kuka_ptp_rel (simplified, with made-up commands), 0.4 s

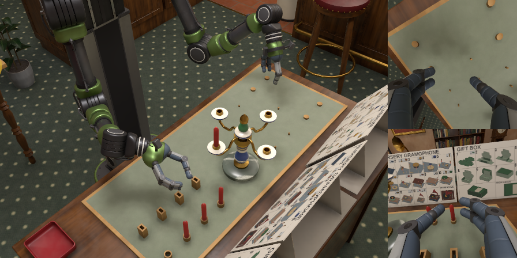R joints 21 2 113 66 -73 44, 646 -276 175, 95 3 -31, 3 -100 -1, 27, tips 0 -23 146, 12 22 147, -12 22 147. L joints 21 15 119 31 -104 145, 523 330 145, 1 0 -100, 87 -50 0, 65, tips 0 41 145, 12 -40 146, -12 -40 147. Torso joints 626. Base. Camera 1182 -725 1112, -50 48 -72, 72 70 -4

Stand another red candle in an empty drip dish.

R: PTP_REL {A1 -0.74, A2 3.98, A3 -12.04, A4 -1.57, A5 12.05, A6 -3.15}
R: GRIP(27.1)
L: GRIP(64.7)
